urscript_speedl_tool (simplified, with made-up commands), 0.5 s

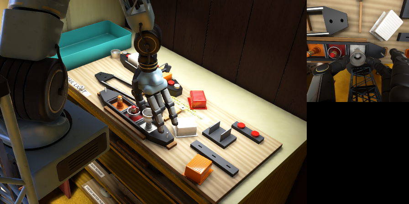R 13 724 920, 4 100 0, 67 -3 -75, 42, tips 0 -34 176, 30 99 175, 0 31 178, -30 94 176. Base. Camera 827, 2 60 80, 100 -4 0

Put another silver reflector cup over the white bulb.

speedl(in_tool([-0.002, -0.002, 0.067, 0.00, 0.00, 0.00]), a=5)
rq_move(210)
set_thumb([0.000, 0.000, 0.000])
set_index([0.000, 0.000, 0.000])
set_middle([0.000, 0.000, 0.000])
set_ring([0.000, 0.000, 0.000])
set_base([0.000, 0.000, 0.000])
